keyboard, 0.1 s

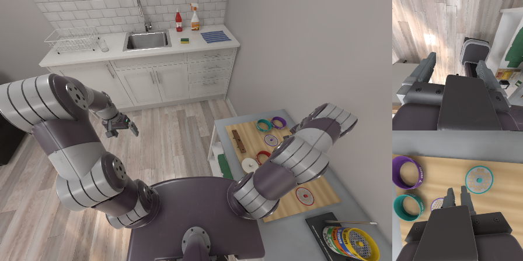R 609 694 400, 36 91 20, 45 2 -89, 17. L -358 567 356, 0 100 0, 100 0 6, 94. Base. Camera 799, 0 83 55, 100 0 0

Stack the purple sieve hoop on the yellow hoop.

R> d4 f4 w24 q1 l1
